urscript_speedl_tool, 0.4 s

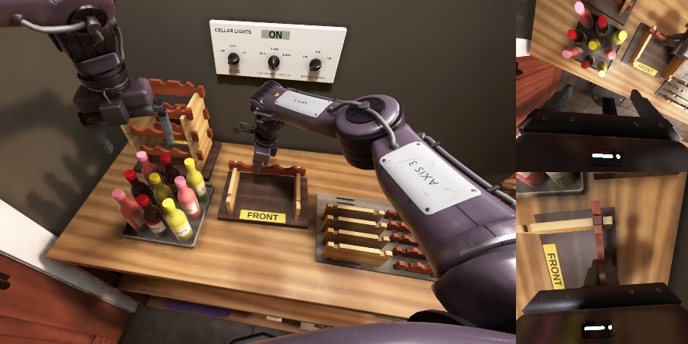R -1 615 536, -17 99 1, 11 0 99, 12. L -240 333 356, 0 100 0, 98 0 21, 110. Base. Head -12 50. Camera 726, 0 77 64, 100 0 0

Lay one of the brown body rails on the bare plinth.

speedl(in_tool([0.000, 0.000, 0.000, 0.00, 0.01, 0.00]), a=5) # right
rq_move(193) # right
speedl(in_tool([0.000, 0.000, 0.000, 0.00, 0.00, 0.00]), a=5) # left
rq_move(0) # left
set_base([0.000, 0.000, 0.000])
set_head([0.00, 0.00])
